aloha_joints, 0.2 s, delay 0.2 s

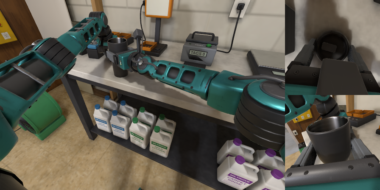R joints 85 -24 -102 42 -46 -7 -39, 557 352 905, 48 87 -7, 88 -48 -1, 78. L joints 82 34 -46 28 54 -76 -6, 678 469 823, 42 5 -91, 11 -99 -1, 80. Torso joints 25. Camera 117 36 1110, 70 33 -64, 42 -91 0
[1.422, 0.590, -0.806, 0.492, 0.943, -1.323, -0.109, 0.85, 1.492, -0.411, -1.774, 0.736, -0.796, -0.126, -0.679, 0.83, 0.025]

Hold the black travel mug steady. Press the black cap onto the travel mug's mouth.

[1.459, 0.588, -0.806, 0.493, 0.934, -1.359, -0.107, 0.75, 1.489, -0.410, -1.772, 0.737, -0.800, -0.126, -0.680, 0.72, 0.025]
